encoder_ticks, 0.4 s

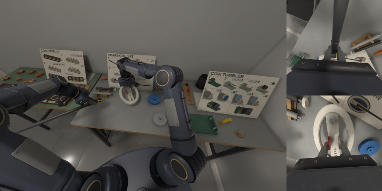R joints -19 54 9 58 -26 77 23, 582 -23 113, 0 0 -100, 16 -99 0, 39. L joints -16 22 -27 96 16 58 93, 489 212 147, 14 -39 -91, 93 36 -1, 17. Torso joints 489. Base. Camera 50 -17 650, 63 -15 -76, -23 -97 0
1837,2668,2150,2713,1749,2927,2314,39,1871,2293,1742,3135,2235,2712,3103,17,489,0,0,2048

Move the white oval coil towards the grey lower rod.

1797,2628,2081,2785,1804,2886,2635,29,1870,2293,1741,3134,2232,2712,3106,0,489,0,0,2048
